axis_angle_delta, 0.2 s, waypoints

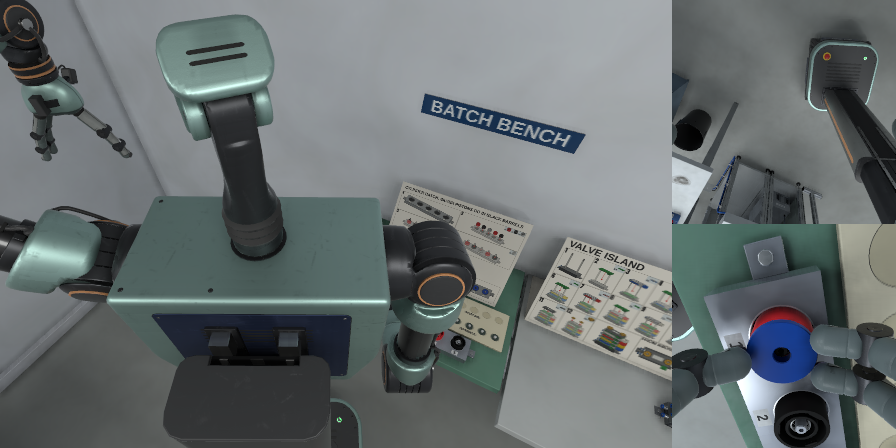R 346 -236 840, -1 2 -100, 79 -61 -2, 31, tips 0 -26 130, 12 22 131, -12 22 131. L 338 394 1445, 0 0 -100, 0 -100 0, 126, tips 0 75 145, 12 -74 147, -12 -74 147. Base. Camera -235 -92 1882, 66 0 -75, 0 -100 1

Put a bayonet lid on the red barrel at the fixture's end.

right position: -0.2 0.0 -0.5; rotation: -0.01 0.01 -1.00 4.5; gripper: 1.6; thumb: 0.0 1.7 -0.9; index: 0.0 -1.4 -0.6; middle: 0.0 -1.4 -0.5
left position: 0.1 -0.1 0.0; rotation: 0.96 -0.29 0.03 0.1
base: 0.0 0.0 0.0
